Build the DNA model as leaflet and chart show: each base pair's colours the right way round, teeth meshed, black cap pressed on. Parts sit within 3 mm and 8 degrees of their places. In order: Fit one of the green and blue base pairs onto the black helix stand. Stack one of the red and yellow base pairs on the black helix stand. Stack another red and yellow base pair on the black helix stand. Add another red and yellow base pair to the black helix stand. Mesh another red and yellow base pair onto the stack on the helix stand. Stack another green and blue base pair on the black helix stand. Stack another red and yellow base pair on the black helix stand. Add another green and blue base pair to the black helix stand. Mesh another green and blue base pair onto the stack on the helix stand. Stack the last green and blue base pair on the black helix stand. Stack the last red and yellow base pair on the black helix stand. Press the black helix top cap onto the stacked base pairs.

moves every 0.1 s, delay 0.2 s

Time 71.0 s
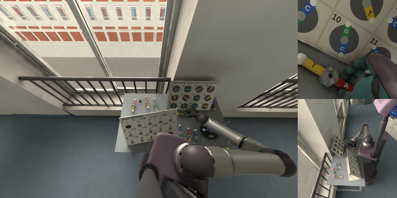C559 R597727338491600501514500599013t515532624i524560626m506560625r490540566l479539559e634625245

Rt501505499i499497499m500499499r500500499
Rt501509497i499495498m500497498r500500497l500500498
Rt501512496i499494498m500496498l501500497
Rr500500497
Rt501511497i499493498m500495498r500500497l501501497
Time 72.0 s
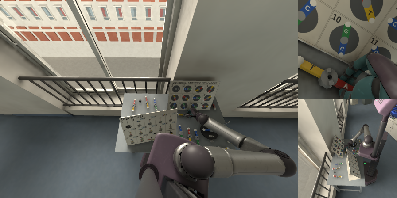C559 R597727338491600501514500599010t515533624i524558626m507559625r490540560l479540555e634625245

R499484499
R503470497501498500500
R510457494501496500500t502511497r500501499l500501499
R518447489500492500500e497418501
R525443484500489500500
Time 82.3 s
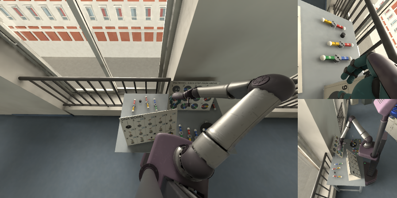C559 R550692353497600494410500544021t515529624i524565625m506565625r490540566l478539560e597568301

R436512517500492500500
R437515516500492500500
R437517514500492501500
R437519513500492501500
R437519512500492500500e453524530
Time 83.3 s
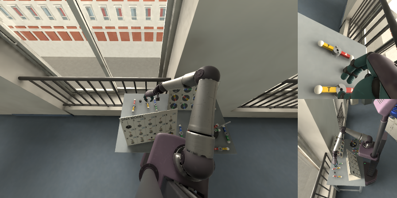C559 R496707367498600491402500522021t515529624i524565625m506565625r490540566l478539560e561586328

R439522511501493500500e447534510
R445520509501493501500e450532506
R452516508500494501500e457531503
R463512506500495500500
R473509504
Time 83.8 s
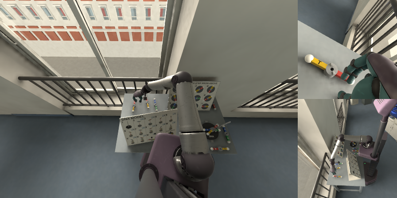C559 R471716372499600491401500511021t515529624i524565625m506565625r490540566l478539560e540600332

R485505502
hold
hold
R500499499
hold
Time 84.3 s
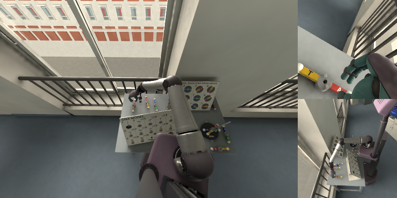C559 R464719373500600491400500508021t515529624i524565625m506565625r490540566l478539560e533605332

hold
hold
R501499498
R502498498
hold
R502498499
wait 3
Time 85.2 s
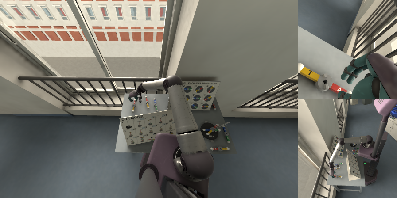C559 R464718373500600491400500508021t515529624i524565625m506565625r490540566l478539560e533605332

R501511499500499500500
R501521499
R501525499
R500520499500499501500
R501511499
R501505499
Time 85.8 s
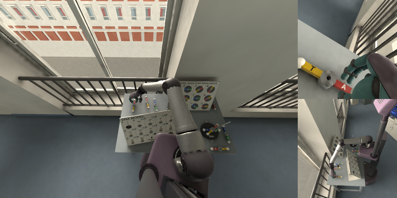C559 R464726373500600491400500507021t515529624i524565625m506565625r490540566l478539560e533611332

R501500499501500500500
Rt500505500i500495500m500495500
hold
Ri500495500m500495500
Rt500504500i500495500m500495500
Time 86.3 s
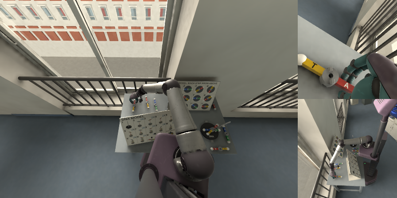C559 R464727373499600491400500507015t515532624i524562626m506561625r490540566l478539560e533613332

Rt500499500i500494500m500494500
Rt500501500i500499500m500499500
Rt501506498i499498499m500498498r500500499l501500499
Rt501513496i499498498m499498497r500500497l501500497
Rt501513496i499496498m499496497
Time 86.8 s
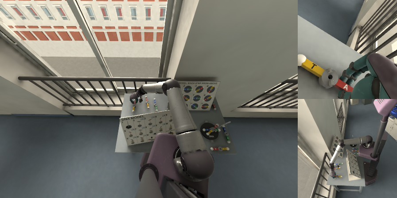C559 R464727373499600491400500507012t515532625i524558626m507558626r490540566l478539560e533613332

Ri499495498m499495498r500500497
Rr500500497l501500497
hold
Rr500500497
Rr500501497l500500498
hold
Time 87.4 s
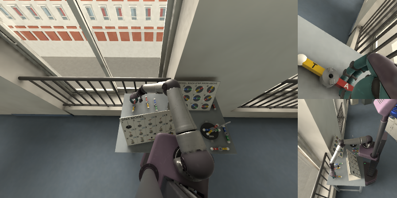C559 R464727373499600491400500507010t515534624i524559625m506559625r490540561l479539555e533613332

R500494499r500501497l500501498
R500484499
R507471498500503500500
R518460497500508500500t501510497r500501499l500501499
R531456495500514500500
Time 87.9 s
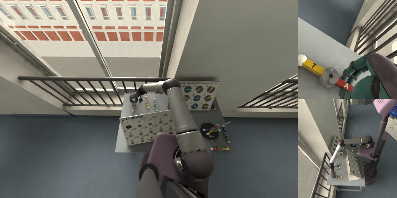C559 R465723373499600491400500507010t515534624i524559625m506559625r490541557l479540552e534609332

R541457494500520500500
R547461493500523500500i499494498m500495498r500501499l500501499
R549466493500524500500
R550471492500523500500
R550474492500523500500
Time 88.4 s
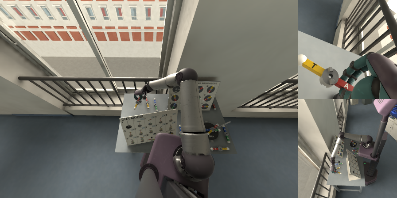C559 R481706371497600492406500534010t515534624i524559625m506559625r490542556l478542551e551587329

R550476492500524500500
R550477493500524500500
R550479493500524499500
R550480492500523499500
R549481492500524500500
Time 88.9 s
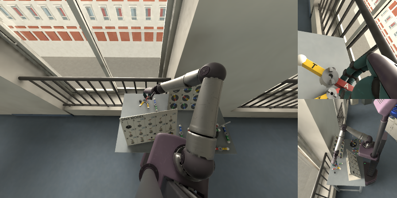C559 R500697369494600494422499562010t515534624i524559625m506559625r490542556l478542551e566577323

R549481492500524500500
R549481492500524500500e533483473
R550481492500523500500e529483472
R550482492500523500500e527484471
R550482492500524500500e522483471
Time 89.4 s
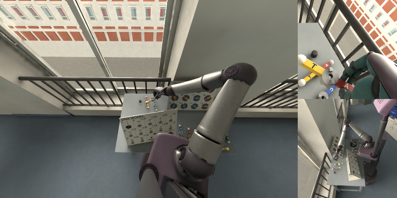C559 R522688366493600497451499587010t515534624i524559625m506559625r490542556l478542551e585568310

R549482492500524500500e518482471
R548482492500524499500e514481471
R549482492500524499500
R549483491499524500500
R548482491499524500500
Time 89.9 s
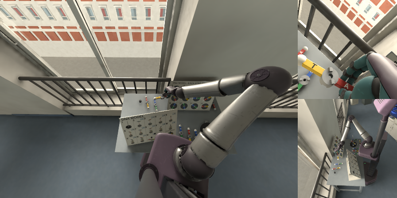C559 R543680363493600500485499599010t515534624i524559625m506559625r490542556l478542551e593560297

R548482491500524500500
R547483490500524499500e498480475
R548483489500524499500
R548483489500524500500
R547483488500524500500
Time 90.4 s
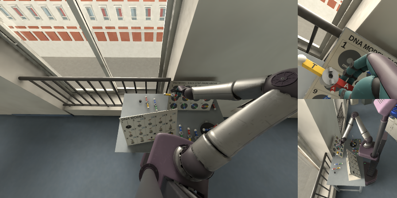C559 R564673360493600502521500598010t515534624i524559625m506559625r490542556l478542551e593551286

R547483487500524500500
R546483486500523499500
R545483484500523499500e486484482
R544483482500524500500t500510497r499501500e486485483
R543483480499524500500e487486483
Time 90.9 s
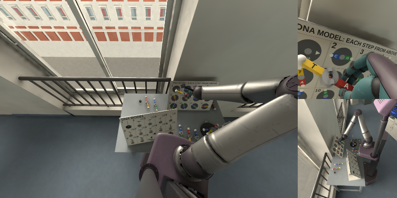C559 R584666355494600504553500585010t515534624i524559625m506559625r490542556l478542551e587543277

R543483478499524500500
R541483476500524499500
R540483473500524499500
R539484471500524500500
R538484469500524500500
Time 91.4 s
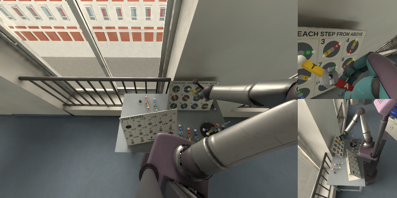C559 R602659346496600506580500560010t514534624i523559625m506559625r490543556l478542551e581538270

R537485467499524500500
R536485465499524500500
R534485462499524500500
R532486459500524500500
R530486455500523499500
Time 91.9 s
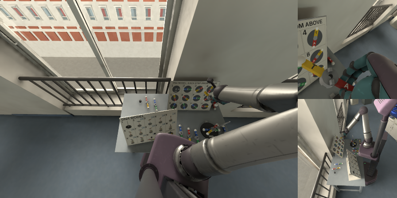C559 R618653332498600506596500528010t514534624i523559625m506559625r490543556l478542551e577534263

R527487451500524499500
R524488446499524500500
R520490442499524500500
R517491442499522500500
R513493445500520500500
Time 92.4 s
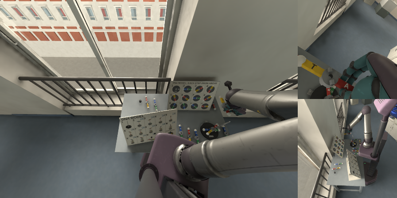C559 R630648311500600506600500493010t514534624i523559625m506559625r490543556l478542551e570531256

R509494454500516500500
R507495464500512500500
R504497476499508500500
hold
R501499495
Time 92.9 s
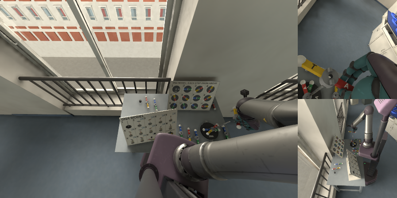C559 R634645293502600506596500471010t514534624i523559625m506559625r490543556l478542551e564529252

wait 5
R499500500
hold
R499501500
hold
hold
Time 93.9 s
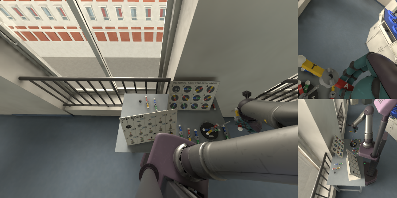C559 R635645292502600505595500469010t514534624i523559625m506559625r490543556l478542551e564529252

hold
R498510501499502500500
R496521503498503500500
R497529503
R498529502
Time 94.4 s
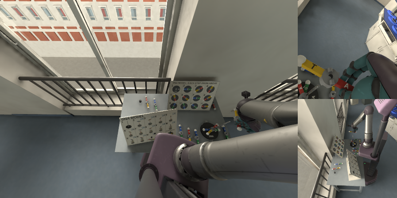C559 R634648292502600504595500468010t514534624i523559625m506559625r490543556l478542551e567530254

R499524500e525509510
R499519499e520508507
R499515499
R500513499
R500512500
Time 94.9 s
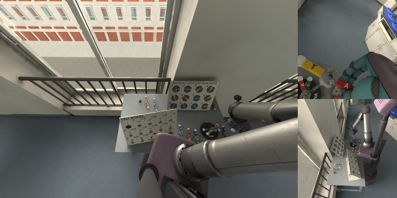C559 R633659293502600503594499467010t514534624i523559625m506559625r490543556l478542551e577534258

R500511500
R499508499
hold
R499501499
hold
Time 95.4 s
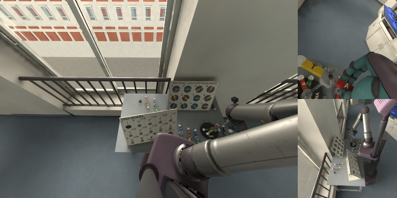C559 R633663293502600503594499467010t514534624i523559625m506559625r490543556l478542551e581535260

hold
R500506499
R500515499
R500526499
R500534500
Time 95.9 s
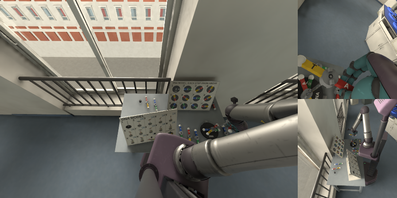C559 R634665293502600503594499467010t514534624i523559625m506559625r490543556l478542551e583536261

R500541500
R499545499
R499548499e541537522
R499548499e540540521
R500548499e538543520
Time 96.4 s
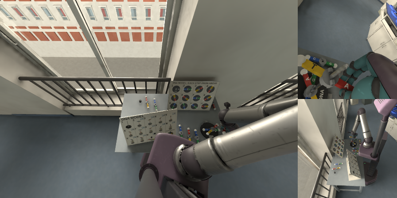C559 R633680293502600503594499467010t514534624i523559625m506559625r490543556l478542551e594544268

R500547499e535544519
R499544500e530542517
R499539500e525539514
R499532499
R499526499
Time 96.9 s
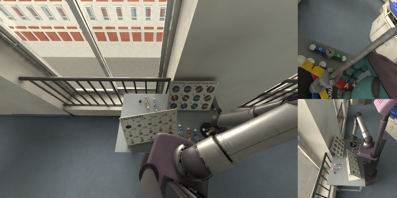C559 R634702293502600503594499467010t514534624i523558625m506559625r490543556l478542551e612565278

R499518499
R499511499
hold
hold
hold
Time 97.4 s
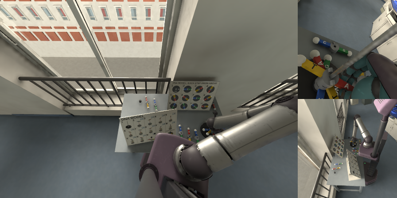C559 R633710293502600503594499467010t514534624i523558625m506559625r490543556l478542551e616573280

Rt501508498i499496499m500496498
Rt500503500i500499500m500499500
Rt500499500i500501500m500501500
Rt500497500i500503500m500503500
Rt500496500i500504500m500504500
Rt500497500
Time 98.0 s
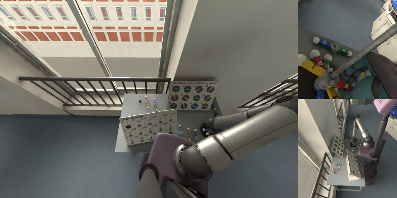C559 R633710293502600503594499467013t514532624i523560625m506560626r490543556l478542551e616573280

Ri500503500m500503500r500499502l500499502
Rt501499500r500498504l500499503
Rr500498507l501498506
Ri500501500l501499504
Rl500500502
